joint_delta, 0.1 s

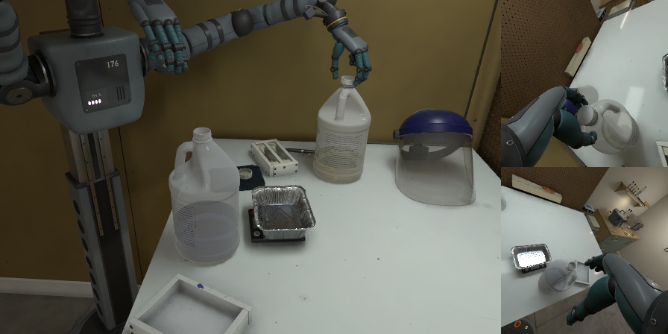R joints 143 11 -84 100 -73 96 -89, 319 57 421, 0 0 -100, 100 0 0, 96, tips 15 -12 123, 21 106 124, 4 106 125, -13 107 122, -28 104 102. L joints -2 101 17 59 106 -74 -22, 391 582 302, -1 0 -100, -99 -11 1, 54, tips 15 -12 124, 23 -81 125, 6 -81 125, -9 -40 66, -21 -39 59. Torso joints 786. Camera 1076 -379 643, -66 58 -48, 66 75 1

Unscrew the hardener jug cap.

L337553570370675468281500t500501500m500501500r500500500l500500500
